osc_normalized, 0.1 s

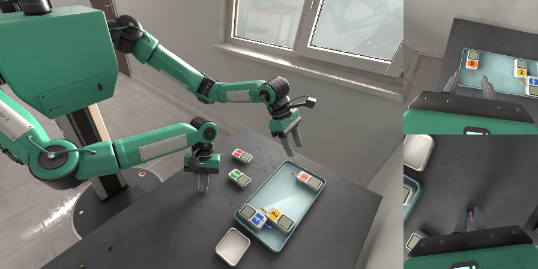R 591 145 15, 21 -26 -94, -77 -64 1, 16. L 749 431 114, 55 3 -84, 2 -100 -3, 51. Camera 902 -141 589, -57 53 -63, 70 72 -2

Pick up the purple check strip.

[0.001, 0.000, 0.049, 0.010, 0.004, 0.040, 0.69, -0.042, -0.032, -0.007, 0.036, 0.035, -0.069, 0.07]
